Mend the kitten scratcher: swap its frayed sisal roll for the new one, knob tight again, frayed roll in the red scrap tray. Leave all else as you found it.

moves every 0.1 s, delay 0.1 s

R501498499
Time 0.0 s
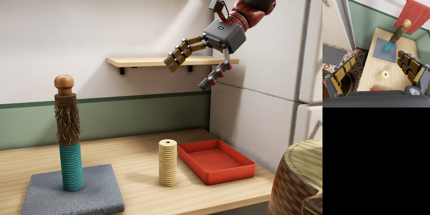C514 R513523417430568478449474582132e591400366

R496496500500500498500
R487494502500500496500
R473490504499501492500
R461486506499502488500
R453482508500503486500
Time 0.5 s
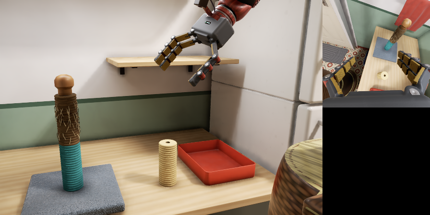C514 R505520418436573478448479583132e590399367

R451481508501504487500
R450481508502505488500
R451481507502505489500
R450481508502506489500
R450483508501507489500
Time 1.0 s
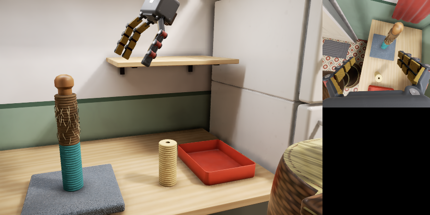C514 R478511422454587484450490586132e579398371

R449487508501507488500
R448492508501508486500
R450495508501509485500
R454498507502510485500
R459498506504510486500
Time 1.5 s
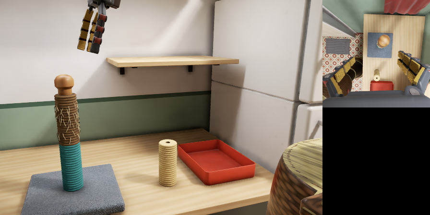C514 R450507426477597490462500592132e555405380

R464498505505510487500
R472498504504509489500
R480499503503507491500
R488498502502504494500
R494498501502502497500
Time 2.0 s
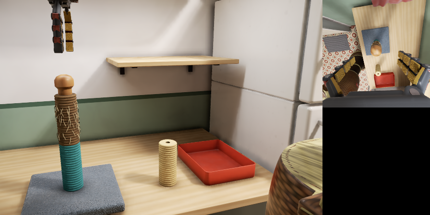C514 R433507428498600499477501597132e531419385

R498498500501501499500
hold
hold
hold
hold
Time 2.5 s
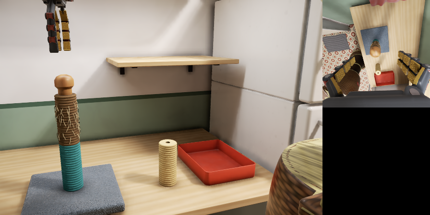C514 R432507428500600500478500598132e528422385

hold
R503497499
R504496498
hold
hold
hold
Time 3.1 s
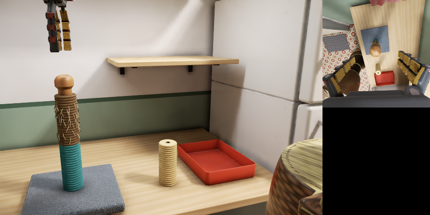C514 R432507428500600500478500598132e528422385

R502505499500503500478
R504512498500507500460
R506521497500512500460
R507526497500516501460
R506530497500517500500
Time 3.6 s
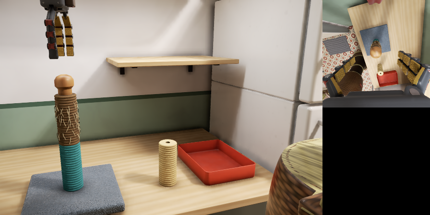C514 R433512428500600500488500599132e528422385

R504529498500517500460
R502523498501513500460
R502515499501509501460
R502506499500504501463
hold
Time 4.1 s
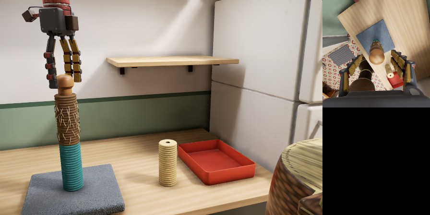C514 R434526427500600500514500599092e527424386

R502497499500500500500
R502498499500500500464
R501498499
hold
hold
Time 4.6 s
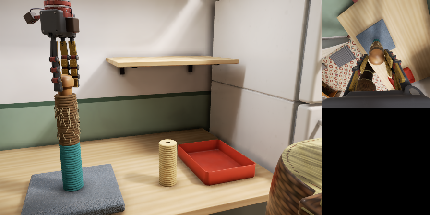C514 R434527427500600500515500599051e526424386

hold
hold
hold
hold
R501498499500477500500
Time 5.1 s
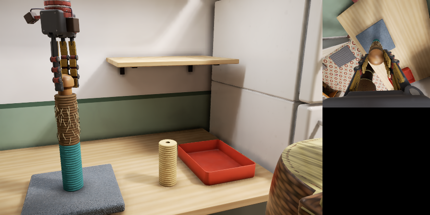C514 R434527427500600500515500599047e526424386

R501498499500454500500
R501498500500444500500
R501498500500443500500
R500498500500443500500
R500498499499443500500
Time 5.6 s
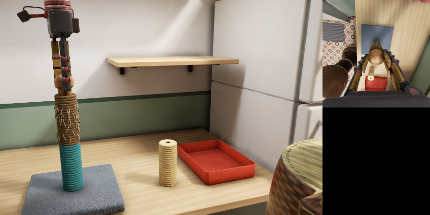C514 R434527428500600500446500584047e526425386

R500498499499443500500
R500498499499443500500
R500498499499443500500
R500498499499443500500
R499498499499443500500
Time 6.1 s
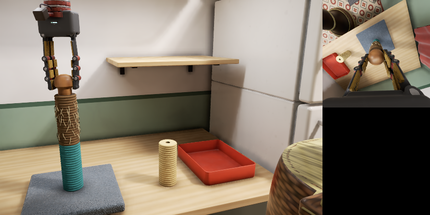C514 R434527428500600500400500498047e526425386

R499498498499443500500
R500498498500443500500
R500498498500443500500
R500498498500443500500
R500498498500443500500
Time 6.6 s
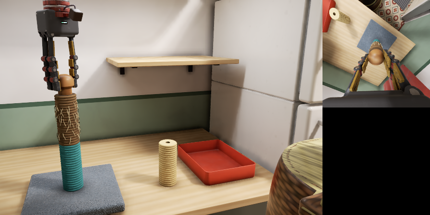C514 R434526428500600500450500414047e526425386

R500498497500442500500
R500498497500442500500
R501498497499443500500
R501498497500443500500
R501498497500443499500
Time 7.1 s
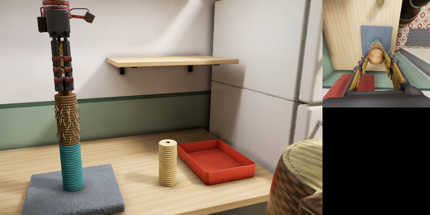C514 R434526427500600500548500412047e526425386

R501498498499443499500
R502498498499443500500
R502498498499443499500
R502498498499443499500
R502498498499443499511
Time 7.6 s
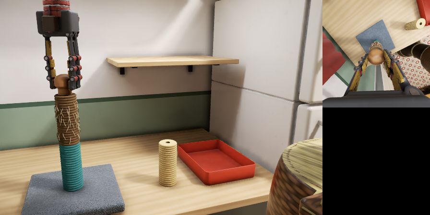C514 R434526427500600501600500495047e526425385

R502498498500443499500
R502498499500446499500
R502498499500465499500
hold
R501498499500498500500
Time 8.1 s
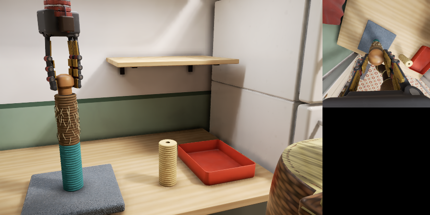C514 R434526427500600500566500576050e527425386

hold
R503497500500500500500
hold
hold
hold
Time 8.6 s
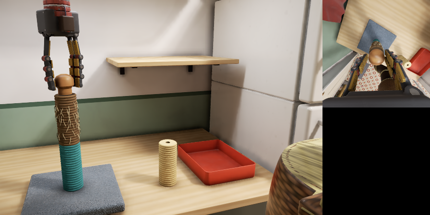C514 R434526427500600500564500577059e527425386

R501498499500523500500
R502498500500545500500
R502498500500555500500
R502498500501556500500
R501498499501557500500
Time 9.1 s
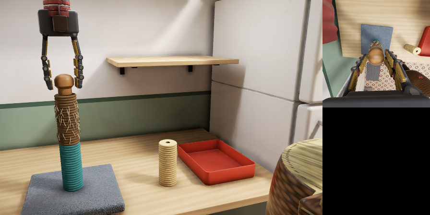C514 R434526427500600500594500535059e527425386

R501498499501557500500
R501498500500556500500
R502499500500556500500
R502499500500556500500
R501498499501556500500
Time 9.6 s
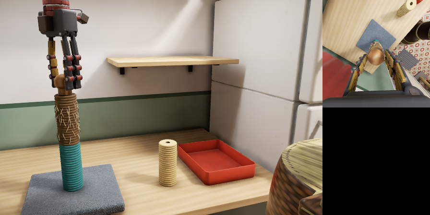C514 R434526427501600500579499438059e526426386

R501497499501556500500
R501498499501556500500
R502498500500557500500
R502498500500557501500
R502498500500556501500
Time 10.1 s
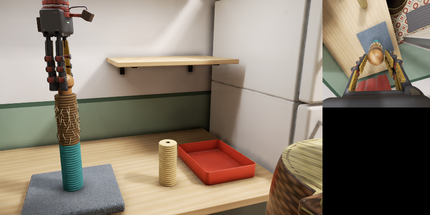C514 R434526427501600500488500401059e526426386

R502498499500556500500
R502498499500556500500
R501498499501556500500
R502498499500556500500
R502498499500556500500
